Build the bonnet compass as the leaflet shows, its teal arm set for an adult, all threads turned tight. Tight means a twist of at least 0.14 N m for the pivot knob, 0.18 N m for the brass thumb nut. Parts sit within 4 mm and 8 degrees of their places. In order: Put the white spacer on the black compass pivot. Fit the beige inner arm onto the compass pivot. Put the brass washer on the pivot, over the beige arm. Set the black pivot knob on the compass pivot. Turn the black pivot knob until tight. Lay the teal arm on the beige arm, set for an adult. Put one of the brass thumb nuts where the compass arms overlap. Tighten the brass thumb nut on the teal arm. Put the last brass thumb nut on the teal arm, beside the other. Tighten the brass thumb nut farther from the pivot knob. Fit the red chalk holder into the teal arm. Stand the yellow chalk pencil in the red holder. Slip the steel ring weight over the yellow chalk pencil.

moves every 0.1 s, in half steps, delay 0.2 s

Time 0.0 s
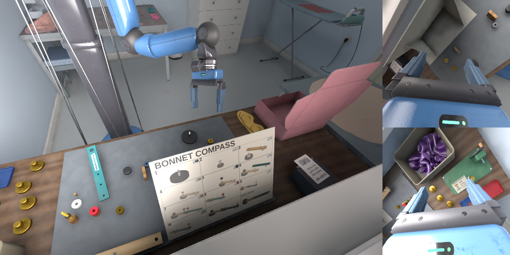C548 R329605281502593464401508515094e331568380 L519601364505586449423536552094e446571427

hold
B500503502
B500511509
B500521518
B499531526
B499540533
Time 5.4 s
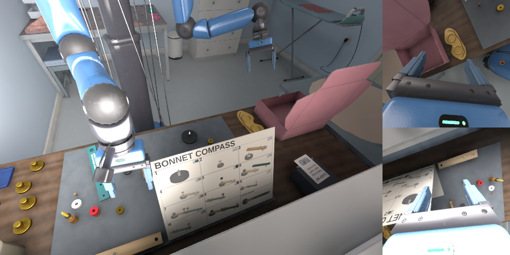C548 R465609294507595469403500477074e420560378 L587601433521586454410536525094e498571470

R400544509492516499500
R402544508492518499495
R400544509492518499500
R400542509490518501495
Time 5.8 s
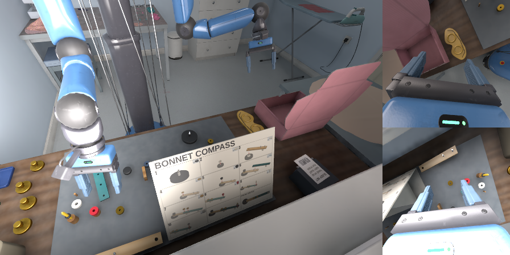C548 R443619296504593462400500490064e408567389 L587601433521586454410536525094e498571470

R400542509490518501500
R403546509491516502495
R410556509491516502500
R417568508491516502495
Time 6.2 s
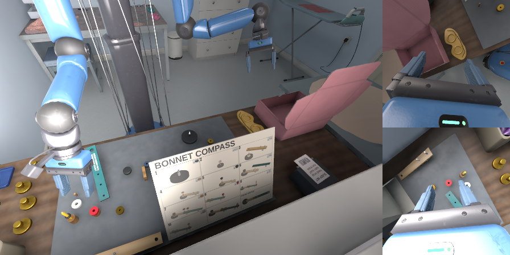C548 R421628298498590456400500504054e400570400 L587601433521586454410536525094e498571470

R434580506493514501500
R456588504494512500500
R474582501496508501500
R489568502
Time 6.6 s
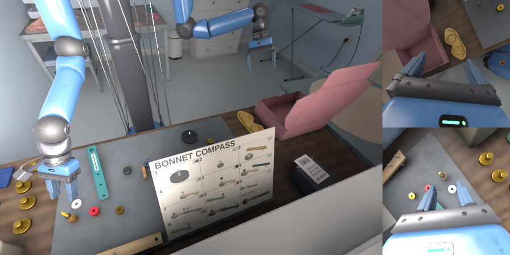C548 R404644300493587452401500515049e397571405 L587601433521586454410536525094e498571470

R496548501
R500528500
hold
R500502503
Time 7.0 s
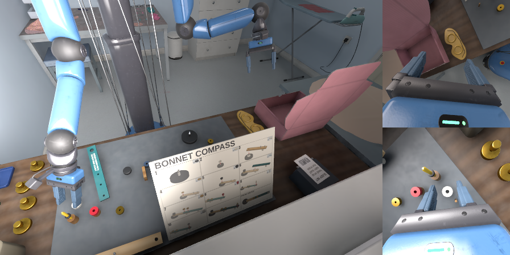C548 R402658300491586450402500517049e398571400 L587601433521586454410536525094e498571470

hold
R500500500
hold
hold
hold
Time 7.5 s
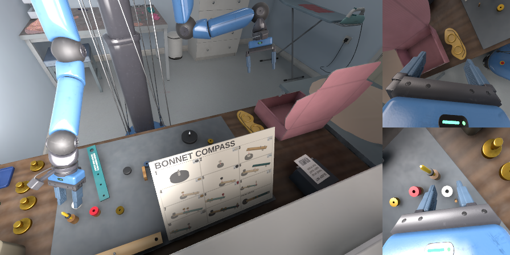C548 R402659300491586451402500517049e398570399 L587601433521586454410536525094e498571470

R500514500
R501528502500502500500
R503528500
R503524500
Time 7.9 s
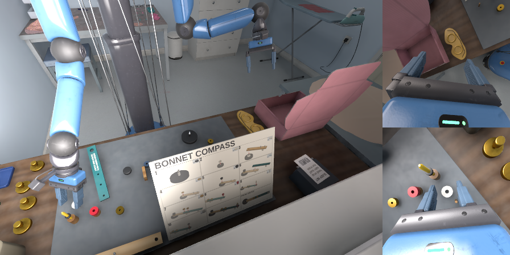C548 R402661300491586451402500517049e398570398 L587601433521586454410536525094e498571470

R500514500
hold
hold
R501500502500500500475
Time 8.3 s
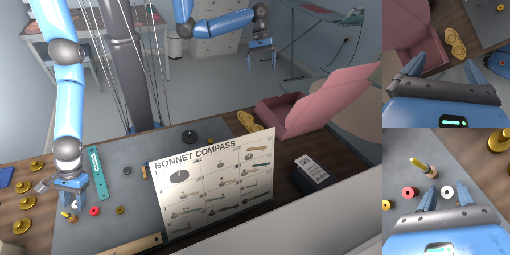C548 R402665300491586451402500518049e399569395 L587601433521586454410536525094e498571470

R501500502
hold
hold
hold
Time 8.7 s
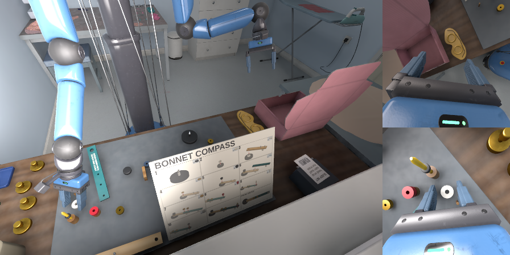C548 R402665300491586451402500518046e399569395 L587601433521586454410536525094e498571470

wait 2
R500498500500500500492
hold
R500500500
hold
R500498500
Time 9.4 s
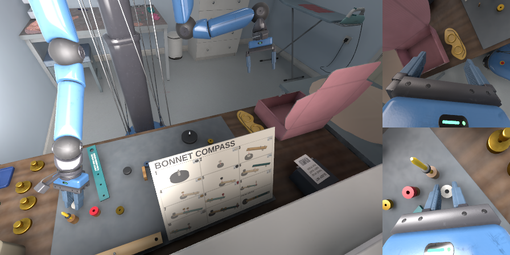C548 R402665300491586451402500518028e399569395 L587601433521586454410536525094e498571470

R500488500
R503480503
R517474517500498500500
R539474533500496500500
R560478551500492500500
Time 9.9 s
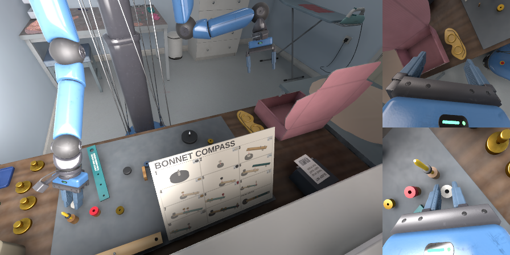C548 R403663300491587451402500518028e398570397 L587601433521586454410536525094e498571470

R575482563500488500500
R578488567500480500500
R580492566500474500500
R580492566502470499500
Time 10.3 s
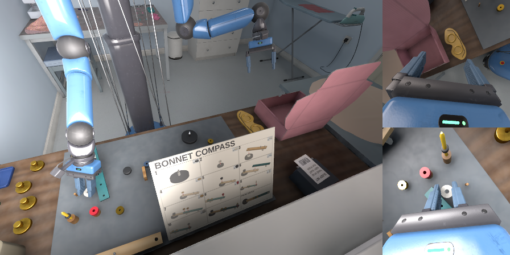C548 R417658313494586450401499511028e397572411 L587601433521586454410536525094e498571470

R582492565500470497500
R581492567500470497500
R581492567502468499500
R581492567502468499500
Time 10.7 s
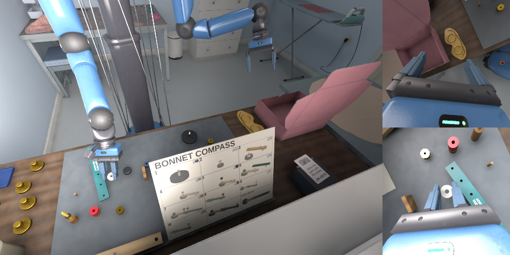C548 R432656325504586450400499492028e394572418 L587601433521586454410536525094e498571470

R581492567500470500500
R581492567500470500500
R581492567502468499500
R581492567502468499500
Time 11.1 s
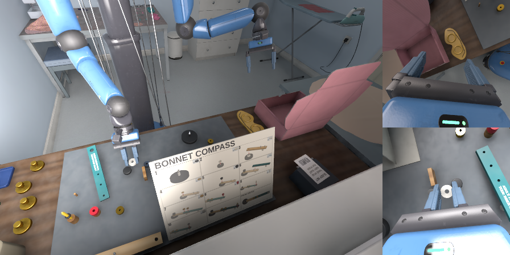C548 R452654342516586452406499467028e389571421 L587601433521586454410536525094e498571470

R581492567502468499500
R583492569502470499500
R583492569502470499500
R583492569502470499500
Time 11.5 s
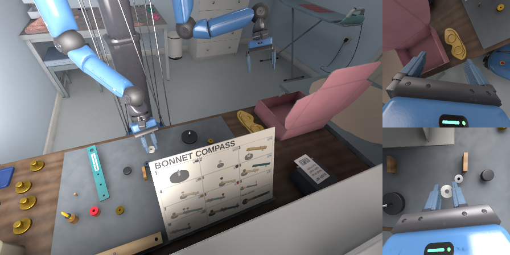C548 R468652356525587457415499448028e389571419 L587601433521586454410536525094e498571470

R583492569502470499500
R580492569500476500500
R578494567500482500500
R569498556502488499500
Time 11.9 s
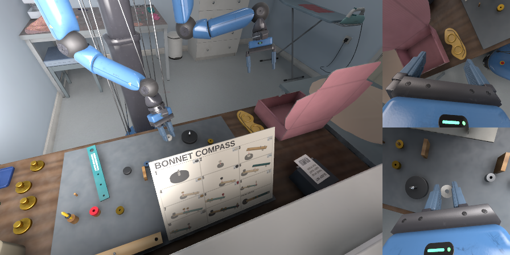C548 R485650371535586464428499430028e393572415 L587601433521586454410536525094e498571470

R555502545
R533508530
R517510514
R507506505
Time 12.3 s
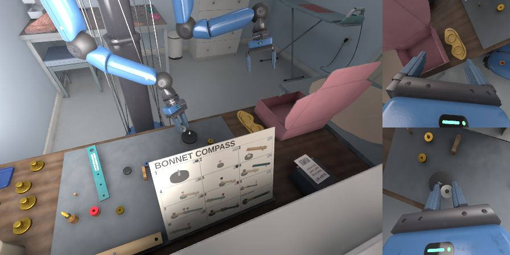C548 R500650384538586467435500424028e403571414 L587601433521586454410536525094e498571470

hold
hold
hold
hold
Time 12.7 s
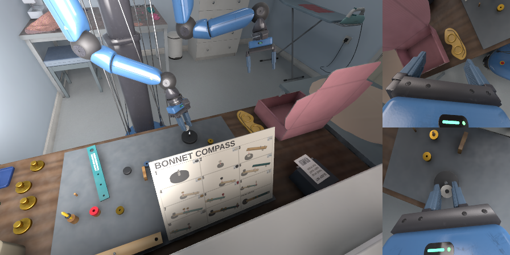C548 R502651386538586467435500424028e406571413 L587601433521586454410536525094e498571470

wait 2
R512500492500498500500
R524502485501498502500
R524504485
R516506489
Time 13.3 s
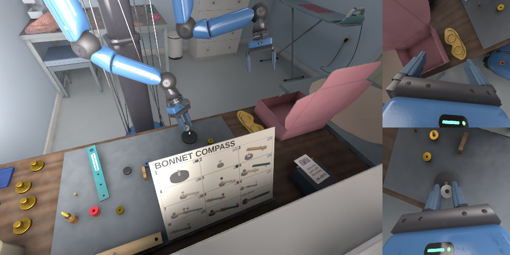C548 R503651385538586467435500424028e407571413 L587601433521586454410536525094e498571470

R508504493
R503502497
R500500500
hold
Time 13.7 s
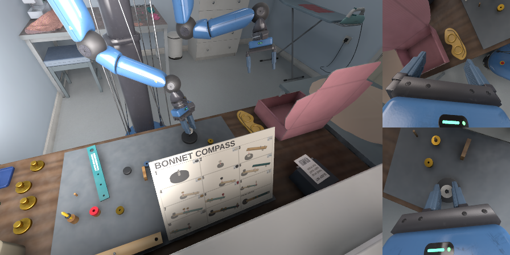C548 R507652382538587468436500424028e412570412 L587601433521586454410536525094e498571470

hold
R500504500
R500510500
R500510500
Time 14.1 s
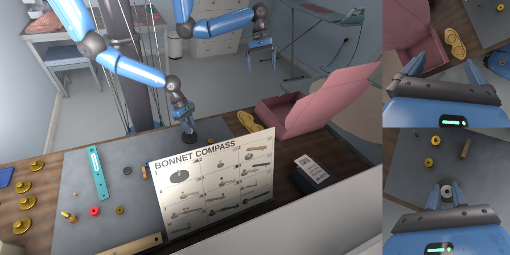C548 R507653382538587468436500424028e412570412 L587601433521586454410536525094e498571470

R498510501
R498508501
R500508500
R500506500
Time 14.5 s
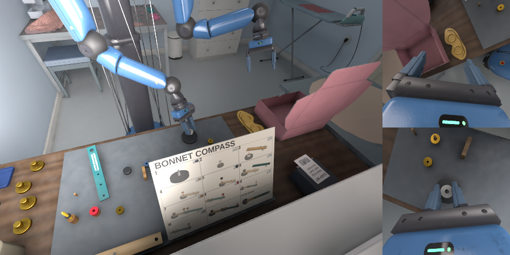C548 R507655382538587468436500424028e413570412 L587601433521586454410536525094e498571470

R500506500
R500508500
R500510500
R500510500
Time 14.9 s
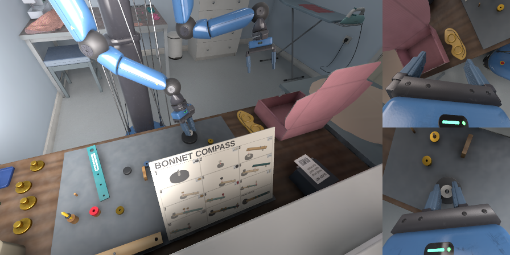C548 R507657382538587468436500424028e415570412 L587601433521586454410536525094e498571470

R500510500
R498510501
R497510500
R499510498
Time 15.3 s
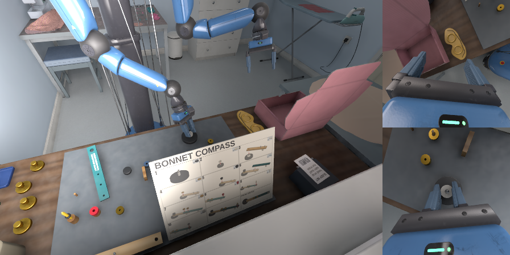C548 R507659382538587468436500424028e416569412 L587601433521586454410536525094e498571470

R500508500
R500506500
hold
R500500500
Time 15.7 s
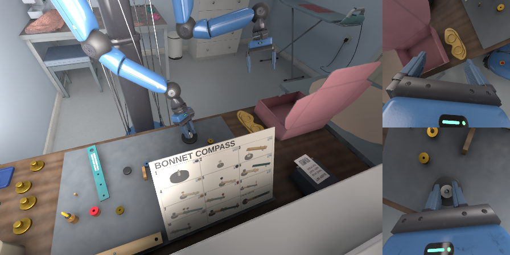C548 R507661382538587468435500424028e417569411 L587601433521586454410536525094e498571470

hold
R500500500500500500513 L499498498
L496488495
R500498500 L492474491498496501488
R500484500 L489458484495484507500
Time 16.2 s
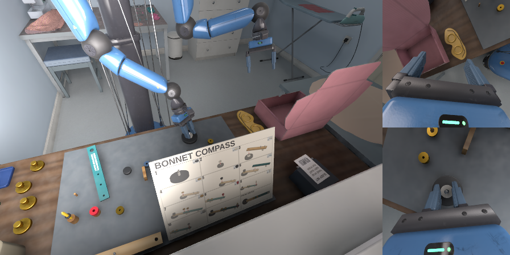C548 R507661382538587468436500424028e417569411 L587601433521586454410536525094e498571470

R500468500 L486446478489470512477
R499456498 L485438476485460516500
R496446495 L484436475480452520481
R487438479503506497500 L484436475479450521500
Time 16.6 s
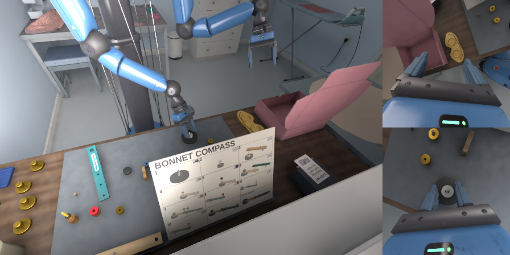C548 R507658382538587468436500424041e415570412 L584592430523585453406532512079e497571470

R477438461508516493500 L485436476479452521489
R472440452516528489500 L485438476479452521500
R471444451523540483500 L485440476479456521496
R474450454528550481500 L486446478485466516500
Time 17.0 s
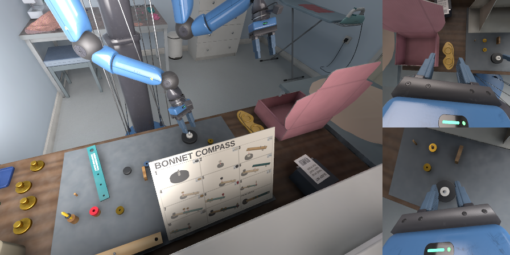C548 R504643377538587469429506429041e405571412 L581576424529581449406514468049e498571469

R478458459530554480500 L489452481491478511500
R480462462531556481500 L491464487
R480466467534558481500 L495476491498498501500
R481466469534560481500
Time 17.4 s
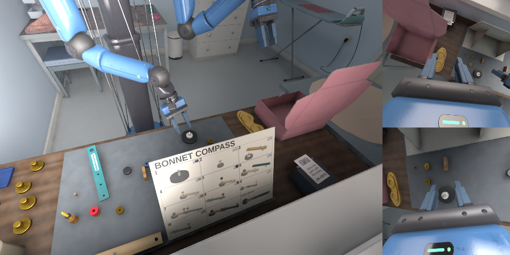C548 R499634368540587473413527459041e401572412 L578566419532579448415501448045e500571468

R480466467534560481514
R481464466535560483500 L498500501
R481466466535560486500
R483466465535560486500
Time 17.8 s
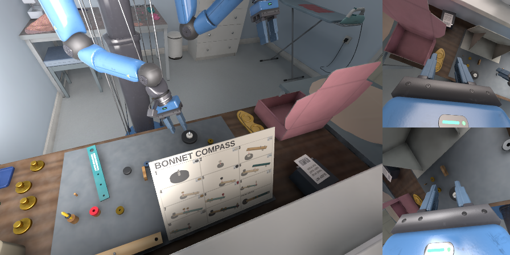C548 R494626360542588478411544510041e400572412 L577563418532579448415500447045e502570467

R484468466535560486500
R484468466535560489500
R484468463536560490500
R486468462536562490500
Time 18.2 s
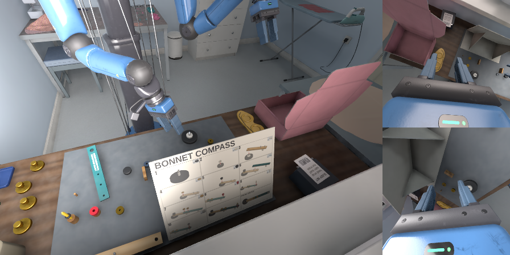C548 R490618353543589483433544560055e401571410 L577563418532579448415500447045e502570467

R484468463535562491500
R486468462535560491500
R486470462536560493500
R486470462537562494500
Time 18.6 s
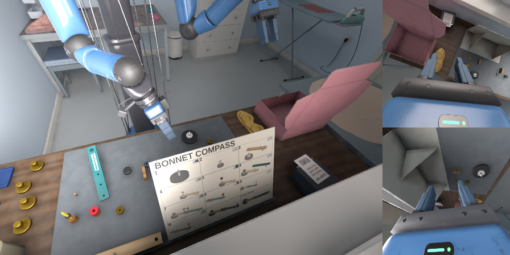C548 R487610343543590488478523595055e406571405 L577563418532579448415500447045e502570467

R486470462536562496500
R487470461534562497500
R489470459534562497500
R489472459534562497500
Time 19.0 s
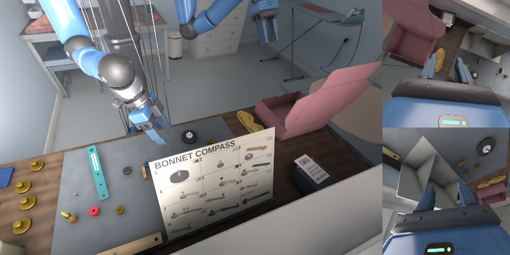C548 R484605336542590493519499598055e409570400 L577563418532579448415500447045e502570467

R489472459536562499500
R490472458534562500500
R490472458535562501500
R490472458535562501500
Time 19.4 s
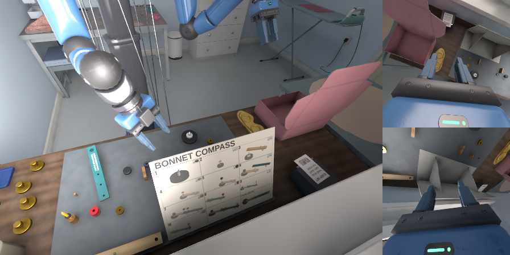C548 R481598327542591497561474575055e412567391 L577563418532579448415500447045e502570467

R492474457534562503500
R492474457532562504500
R490472458532564504500
R490472458531564505500
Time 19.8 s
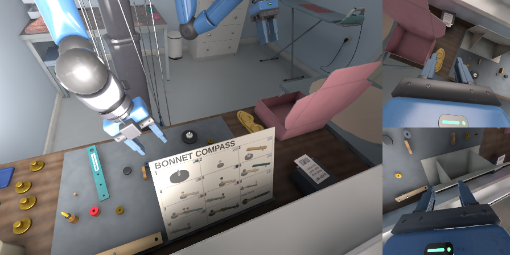C548 R479592317540592502587461529055e416563381 L577563418532579448415500447045e502570467

R492472457532562507500
R492472457532564507500
R492472457531564508500
R492474457529562509500
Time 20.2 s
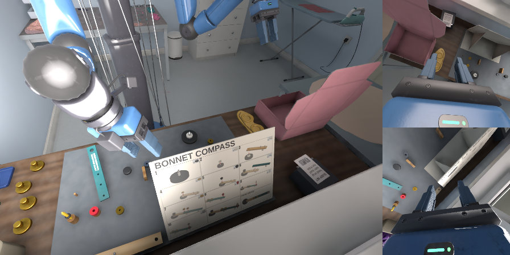C548 R477585306538592507589466469055e420555369 L577563418532579448415500447045e502570467

R489472454529562509500
R490468448526560509500
R489464444525556508500
R488464437522548507500
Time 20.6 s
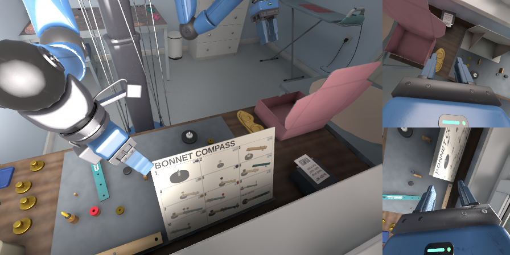C548 R476580298536593510569481430055e422549361 L577563418532579448415500447045e502570467

R488468434516538507500
R489482441510524505500
R491500452503512503500
R494512471
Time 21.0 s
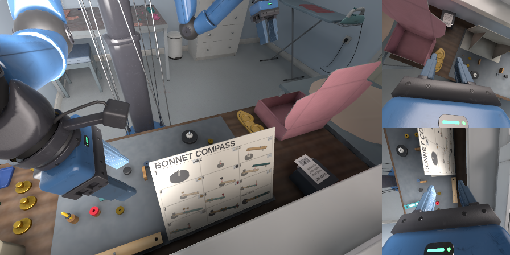C548 R473573284534593513539498408055e423537348 L577563418532579448415500447045e502570467

R498516489
R499510498500500500500
hold
hold
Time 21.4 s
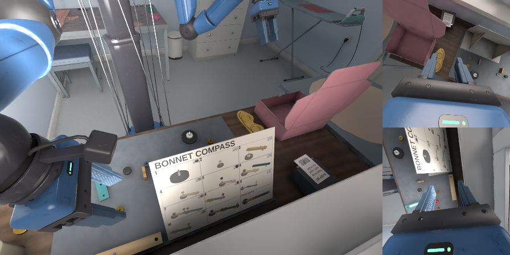C548 R472575277534593512534500406055e423531344 L577563418532579448415500447045e502570467

hold
hold
R500504500 L500502500
R500510500e500512500 L500510500e500510500
R500518500e500522500 L500518500e500520500
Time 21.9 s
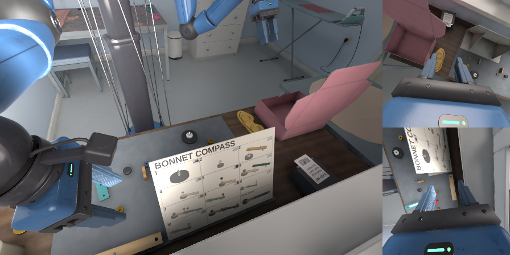C548 R472575277534593512534500406055e423530344 L577563418532579448415500447045e502570467

R501524502e500530500 L500524500e502528499
R500530500e500534500 L500530500e500534500
R500538500e500540500 L500538500e498540501
R500544500e498542501 L500544500e496542501
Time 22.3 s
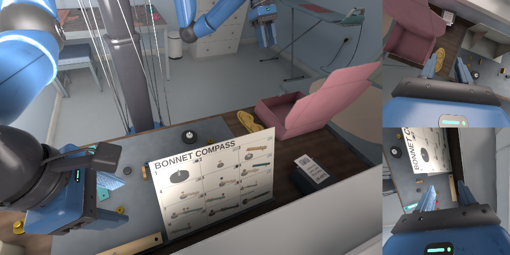C548 R472580277534593512534500406055e423534344 L577568418532579448415500447045e502574467

R500550500e498544501 L500550500e491542502
R500548500e498542501 L498548501e494542502
R498544501e498542501 L498544501e498542501
R500540500e498542501 L500540500e500540500
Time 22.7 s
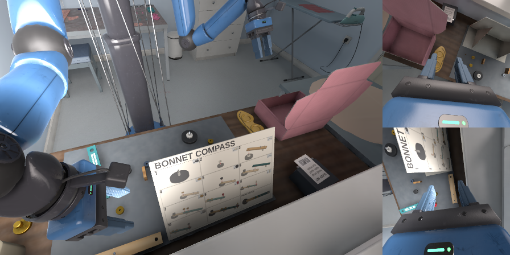C548 R472591277534593512534500406055e423543344 L577578418532579448415500447045e501583467

R500538500e500542500 L500538500e500540500
R500538500e500542500 L500538500e500540500
R500540500e498542501 L500540500e500540500
R500540500e500542500 L500540500e500540500
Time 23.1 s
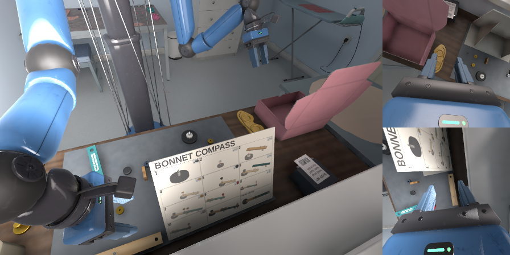C548 R472600277534593512534500406055e423553344 L577588418532579448415500447045e501592467

R500540500e500542500 L500540500e500540500
R500538500e500542500 L500538500e500540500
R498540501e498542501 L500540500e498540501
R498540501e498542501 L498540501e498540501
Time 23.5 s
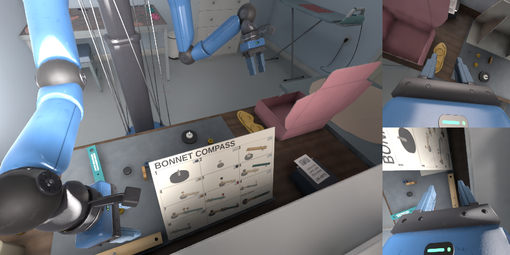C548 R472610277534593512534500406055e423564344 L577598418532579448415500447045e501604467

R500538500e500542500 L498538501e500540500
R500540500e500542500 L501540502e500542500
R500540500e500542500 L501540502e500542500
R500542500e500542500 L500542500e498542501
